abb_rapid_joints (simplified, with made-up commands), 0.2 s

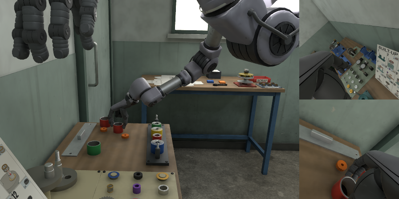R joints -20 32 84 -8 -46 75, 331 -567 37, 2 -3 -100, 60 -80 4, 45, tips 15 17 124, 23 77 125, 5 77 125, -11 40 66, -27 38 60. L joints 59 -7 79 144 110 -146, 679 185 465, 0 0 -100, -65 -76 0, 96, tips 15 12 123, 26 -105 124, 5 -106 125, -16 -106 122, -40 -102 103. Torso joints 603. Base. Camera 731 492 484, -45 -85 -27, -88 47 2
T_ROB_R: MoveAbsJ [-19.9,32.3,84.4,-8.4,-46.1,74.6], v10, fine, tool0;
T_ROB_R: g_MoveTo 45.1;
T_ROB_R: Set_thumb [15.3,16.8,124.3];
T_ROB_R: Set_index [23.2,76.7,125.3];
T_ROB_R: Set_middle [5.0,77.2,125.1];
T_ROB_R: Set_ring [-11.3,40.1,66.1];
T_ROB_R: Set_little [-27.0,37.5,60.1];
T_ROB_L: MoveAbsJ [58.7,-7.2,78.5,144.1,109.5,-145.7], v10, fine, tool0;
T_ROB_L: g_MoveTo 96.0;
T_ROB_L: Set_thumb [15.0,12.0,123.1];
T_ROB_L: Set_index [25.9,-105.4,124.4];
T_ROB_L: Set_middle [5.0,-106.2,125.3];
T_ROB_L: Set_ring [-16.1,-106.3,121.7];
T_ROB_L: Set_little [-39.7,-102.0,103.2];
Set_torso [603.2];
Set_base [0.0,0.0,0.0];

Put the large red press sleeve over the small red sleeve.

T_ROB_R: MoveAbsJ [-19.9,32.2,84.3,-8.5,-46.1,74.6], v10, fine, tool0;
T_ROB_R: g_MoveTo 39.7;
T_ROB_R: Set_thumb [15.3,20.8,124.3];
T_ROB_R: Set_index [23.2,77.7,125.3];
T_ROB_R: Set_middle [5.0,72.2,125.1];
T_ROB_R: Set_ring [-11.3,40.4,66.5];
T_ROB_R: Set_little [-27.0,37.6,60.3];
